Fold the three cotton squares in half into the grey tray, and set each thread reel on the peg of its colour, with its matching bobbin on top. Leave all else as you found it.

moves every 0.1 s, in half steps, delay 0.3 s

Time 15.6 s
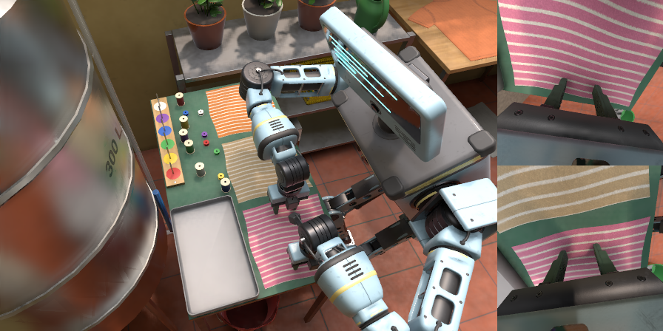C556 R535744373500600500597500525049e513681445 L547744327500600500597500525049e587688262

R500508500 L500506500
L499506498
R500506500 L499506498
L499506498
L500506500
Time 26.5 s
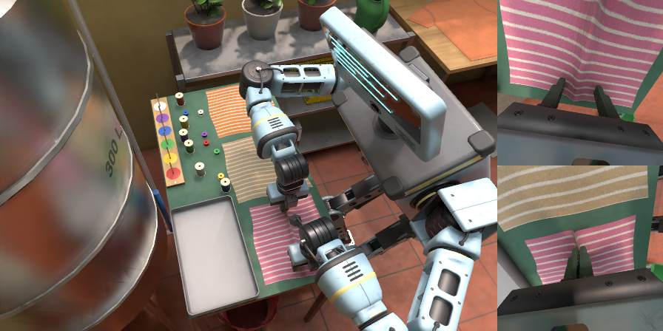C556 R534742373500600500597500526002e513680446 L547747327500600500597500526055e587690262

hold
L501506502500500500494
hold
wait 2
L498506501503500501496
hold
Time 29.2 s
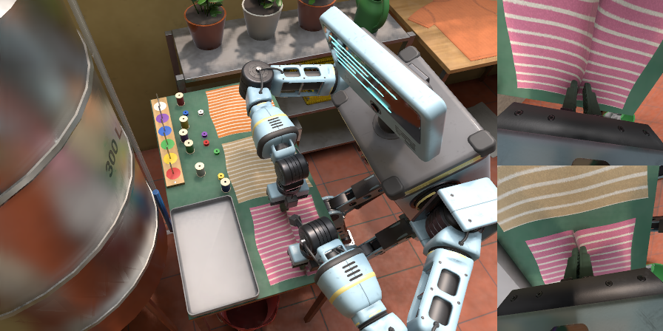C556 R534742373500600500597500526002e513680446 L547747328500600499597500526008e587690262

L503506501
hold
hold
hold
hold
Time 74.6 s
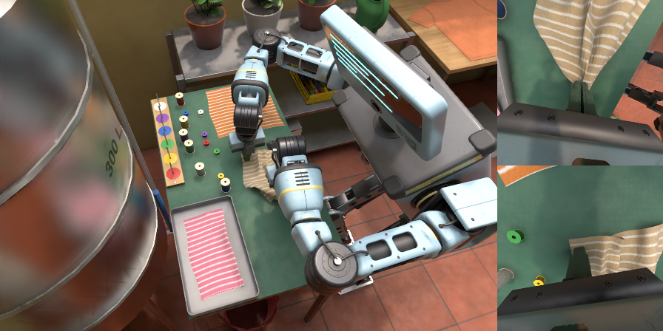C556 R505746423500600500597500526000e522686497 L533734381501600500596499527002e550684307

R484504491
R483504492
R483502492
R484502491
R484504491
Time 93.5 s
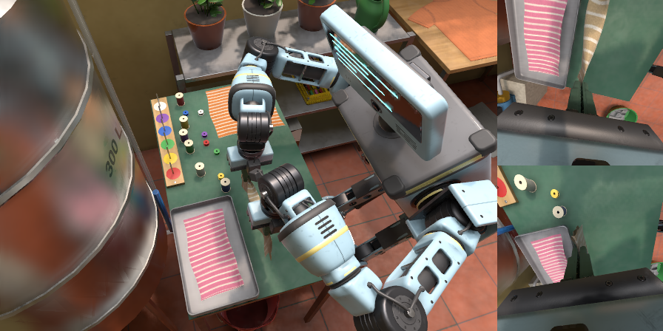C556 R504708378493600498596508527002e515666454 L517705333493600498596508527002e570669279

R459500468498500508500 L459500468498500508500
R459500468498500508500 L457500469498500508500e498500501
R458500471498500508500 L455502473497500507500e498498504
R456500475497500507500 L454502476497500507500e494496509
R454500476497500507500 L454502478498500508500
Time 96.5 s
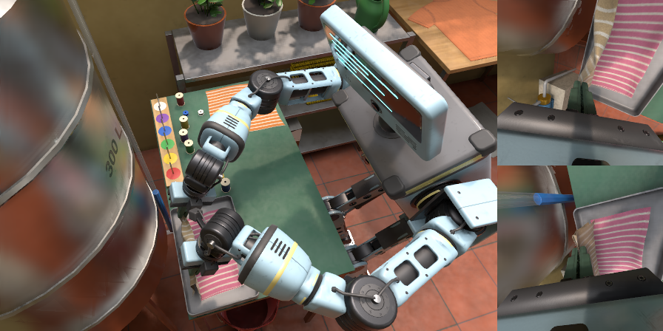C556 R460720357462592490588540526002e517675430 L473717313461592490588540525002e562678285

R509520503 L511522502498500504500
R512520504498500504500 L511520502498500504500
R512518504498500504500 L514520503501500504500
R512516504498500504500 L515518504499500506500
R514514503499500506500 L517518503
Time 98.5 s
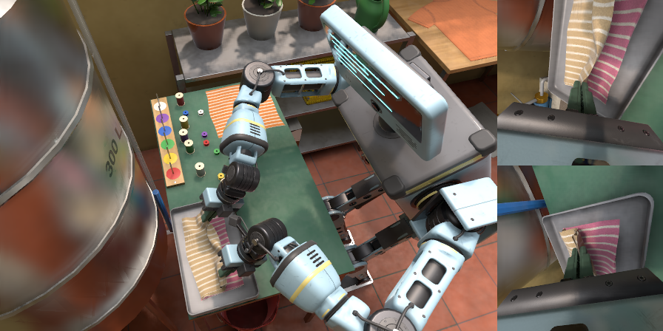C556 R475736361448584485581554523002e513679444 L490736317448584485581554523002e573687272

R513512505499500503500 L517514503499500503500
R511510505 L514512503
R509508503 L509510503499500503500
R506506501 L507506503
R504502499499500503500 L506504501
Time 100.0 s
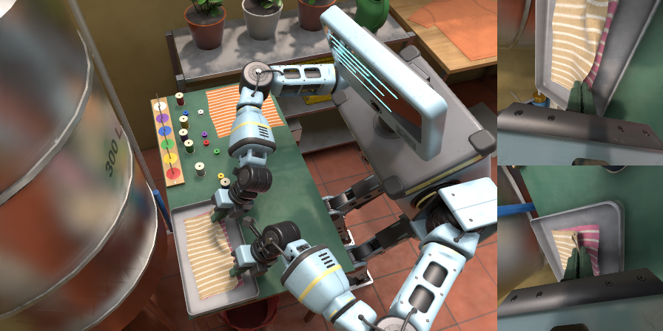C556 R481740362446583485579556523002e513680446 L496741319446582485579557523002e576689270

R501500502500500500500
R503500501500500500510 L500500500500500500507
L503500501
R501498502 L503498501
R507496503 L506496501
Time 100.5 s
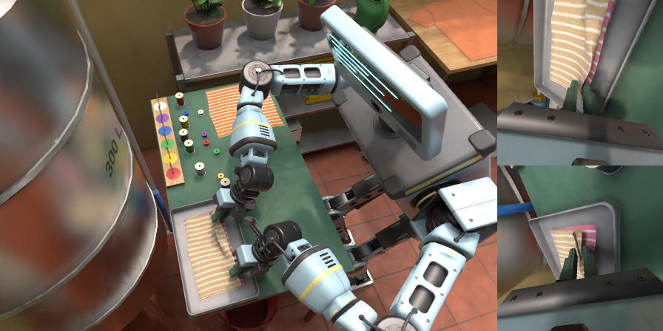C556 R482740363446583484580556523018e513680446 L497741319446583484579556523018e576689270

R509494503500500500504 L509494503500500500504
R509494503 L511492502
R512492504e502486499 L511492502
R515486504 L513486505
R517480503501500497500 L516480506501500497500
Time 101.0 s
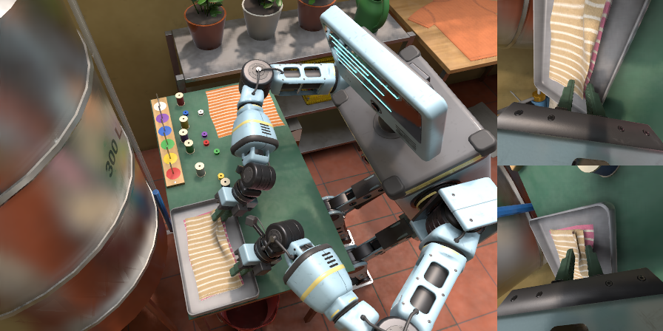C556 R484739363446583484580556523022e513680447 L499740320446583484579556523022e577689269

R516478506502500496500 L518478505501500494500
R516478506502500496503 L519478504501500494503
R518478505501500494500 L518478505502500496500
R519476506501500494505 L518476505501500494504
R521472510504500488500 L517472510502500489500
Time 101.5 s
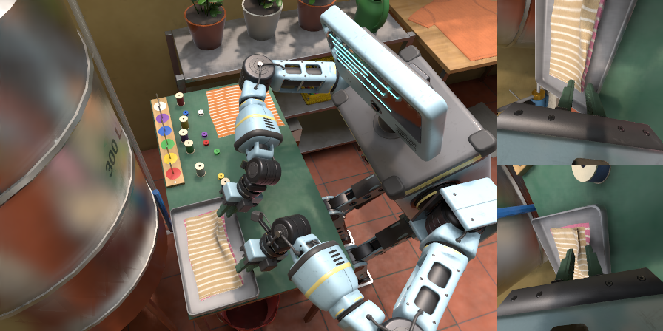C556 R488734365448584485581554523025e513675448 L504735321448584485581554523025e578686268

R522466514505500482505 L515468514505500482506
R521462520505500479500 L516464516505500479500
R521462520507500478505 L517462518507500478505e487470513
R522464519507500478500 L517462518507500478500
R521466517506500481500 L515466514505500479500
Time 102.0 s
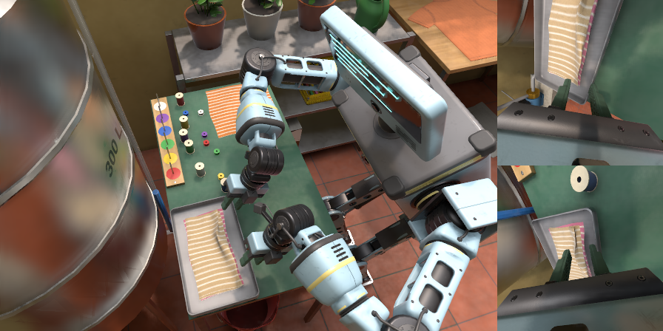C556 R494725368459590488587543525035e514671451 L508727324459590488587543525035e577681270

R512478511504500488500 L508480509
L502492503
hold
hold
B500500499
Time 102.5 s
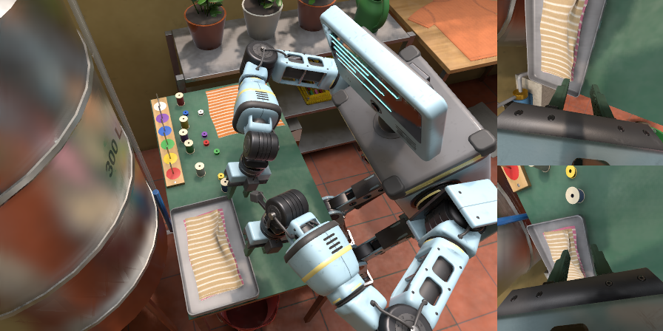C556 R498718371472596491592529527040e514668452 L511720327471595492592530527040e574676273

B500500492
B500500479
R500500500 B500500465
B500500452
B500500441
B500500434
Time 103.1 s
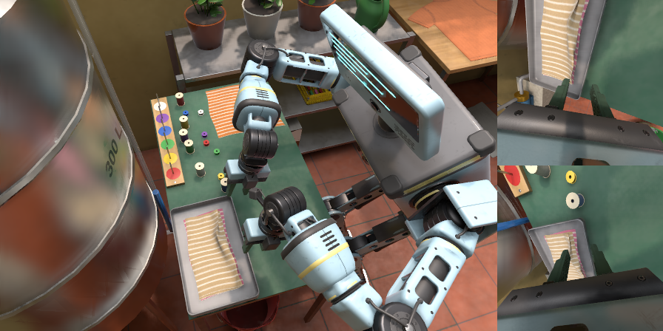C556 R497718377472596493593529523040e517668459 L508720332471595493593530523040e567676276

B500500430
B500500429
B500500431
B500500437
B500500446
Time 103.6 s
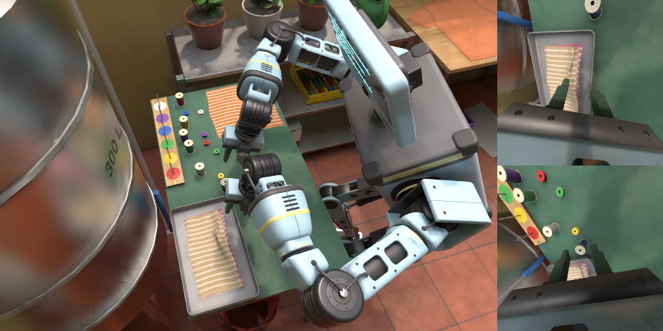C556 R495718410471596500596529500040e536668486 L495720364470595500595530500040e538676296

B500500457
B500500470
B500500485
hold
hold
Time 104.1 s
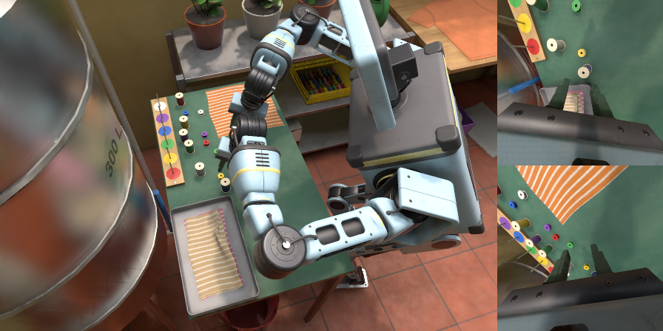C556 R500718438471596506594529480040e553668502 L490720393471595506593530480040e519676316

hold
L500500500499500498500
hold
hold
R499500503500500500503 L501500502
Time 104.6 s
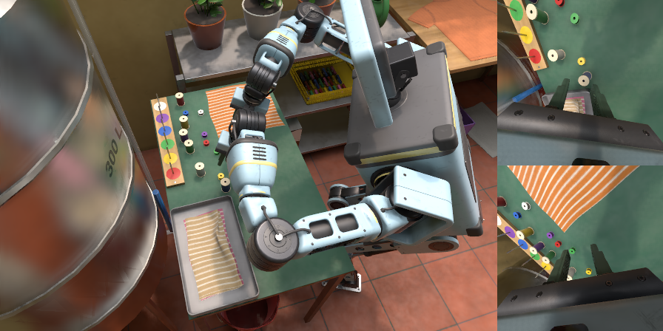C556 R501718440471596506593529479040e554668503 L490720395471595507593530479040e519676317

R499500513499498498500 L503500512499498498500
R500500524501496497500 L509500523501496497504
R499502537499492496500 L511502534499492496500
R496502547500490493504 L512502543500490493504
R495502557500490493500 L515502553500490493500
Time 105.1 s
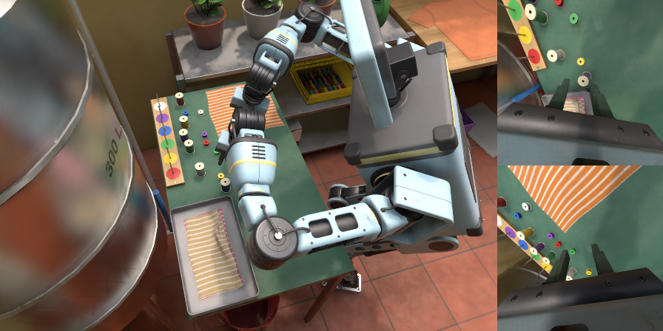C556 R500718441472596506594529480043e555669505 L491720397472596506594528479040e518676320

R495504564500488493504 L518504558500488493504
R496504566499488491500 L520504561499486491500
R496504566499488491503 L519504562499486491503e494492569
R495506564500486493500 L519506562500488493500
R495508564502486492503 L517506561500488493503
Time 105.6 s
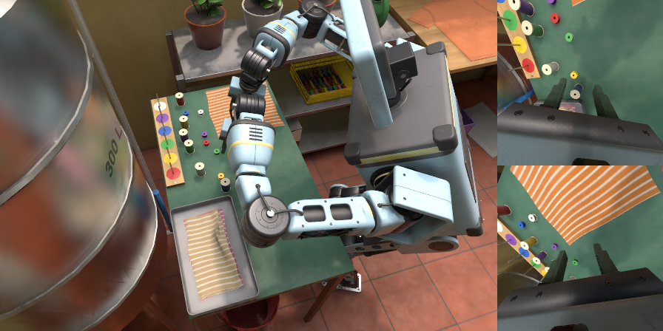C556 R500719456478597503597522489051e560672515 L495720410478597503597522489050e515676335

R494508562500488490500 L517508561499486491500
R496506561499488491503 L517508561500486490503
R497508560499486491500 L516508559502488492500
R496510561500486493500 L516508559500488493500
R494512562502488492500 L517512564500488493500e513502569
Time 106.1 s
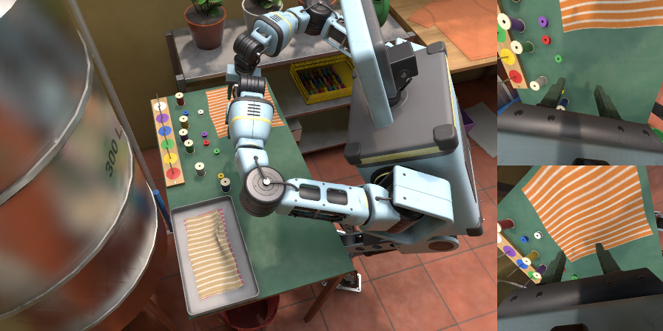C556 R498721473486599500599514501060e565675522 L500722427486599500599514502059e515676354

R495514567503490493500 L519516570503488493500e516504569
R496520568501490494500 L517520571503488493500e519510567
R496526568501488494500 L518526572501488494500
R495532564503488493500e508508509 L516532566501488494500
R496536554503488493500 L515536557503488493500
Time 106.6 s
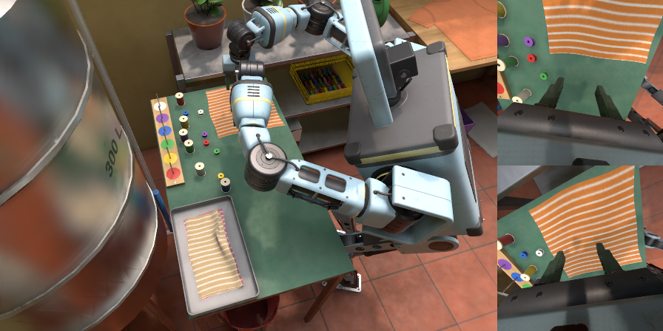C556 R497724491493600499599507513060e569678527 L504725445493600499599507513059e518678372

R496536537501488494500 L508536540503490493500
R498540521501490494500 L504540524501492494500
R498542508 L502542511501494497500
R499542503 L502544503
R500538500 L500538500
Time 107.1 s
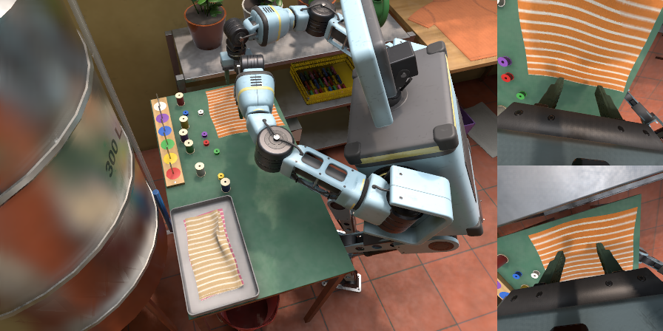C556 R496734505499600500597501524060e570682528 L508735460500600500597500524059e524684386

R500530500 L500528500
R502518499 L500516500
hold
hold
hold
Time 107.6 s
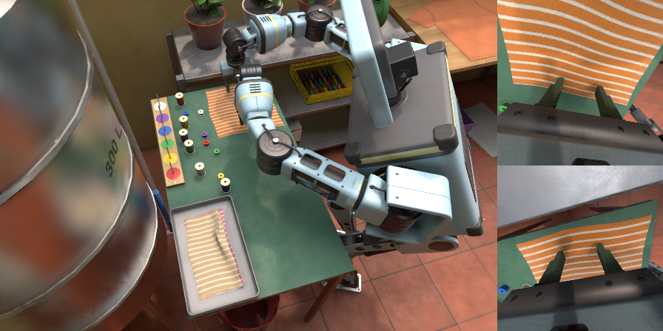C556 R496743506500600500597500526060e569686528 L508745461500600500597500526059e524689386

R500502500 L497502499
R500508500 L496508498
R500512500 L493512497
R498512501 L493512497
R497512499 L494510499
R500510500 L497508499
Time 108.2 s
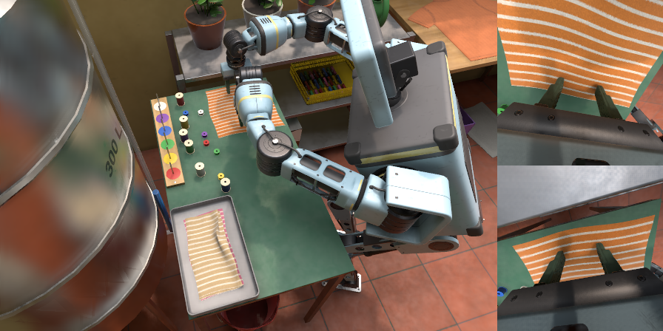C556 R496745506500600500597500525060e569687528 L507746461500600500597500526059e524690386

R500510500 L498508501
hold
hold
hold
hold
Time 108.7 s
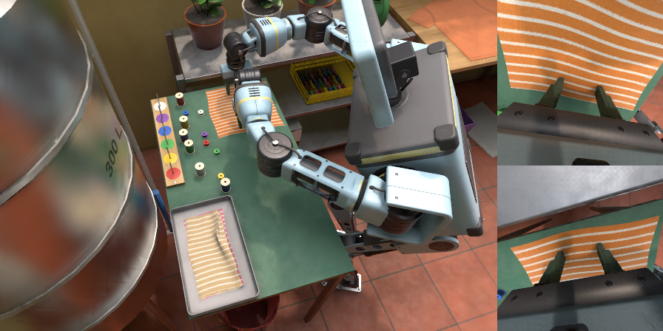C556 R496746506499600500597501525060e569687528 L506747460500600500597500526059e524691386

L498508501
hold
hold
hold
L498508501500500500500
hold
hold
L498508501501500502500
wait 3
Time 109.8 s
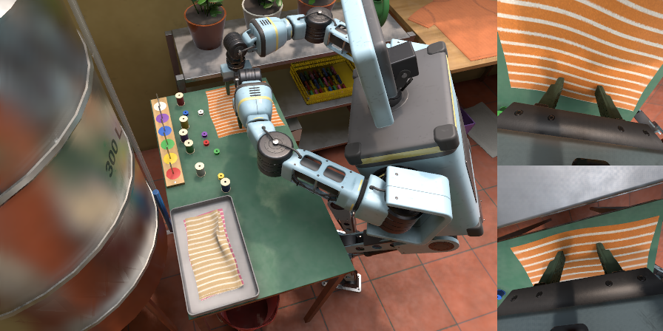C556 R496746506499600500597501525060e569687528 L506747460499600499597501526059e524691386

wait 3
L498508501500500500500
hold
hold
R500510500499500498495 L498508501500500500495
hold
hold
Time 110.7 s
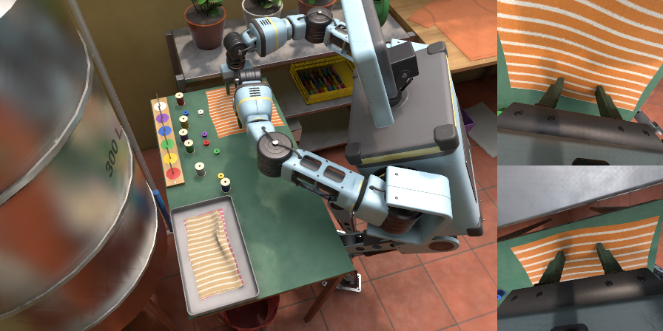C556 R496746506499600500597501525060e569687528 L506747460499600500597501526059e524691386

hold
R502510499502500499496 L500508500500500500496
hold
hold
hold
R500508500499500498496 L498506501500500500496
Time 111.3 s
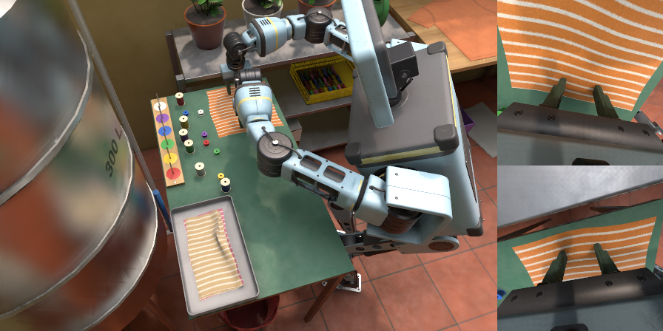C556 R496746506499600500597500525052e569687528 L506747461499600500597501526051e524691386

L498508501
R500510500
hold
R502510499500498500496 L500508500500500500496
hold
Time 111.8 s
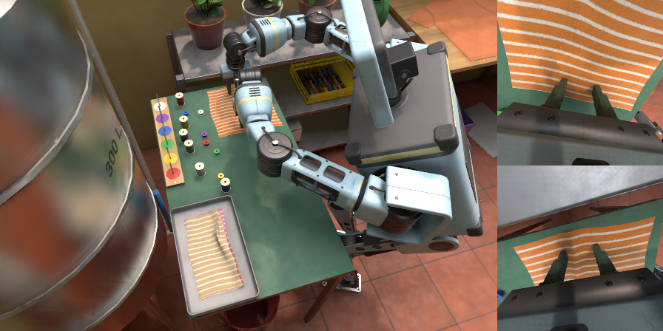C556 R496746506500600500597500525048e569687528 L506747461499600500597501526048e524691386

R500510500
hold
R500510500499500498497 L497508499500500500496
R500510500499500498497
hold
hold
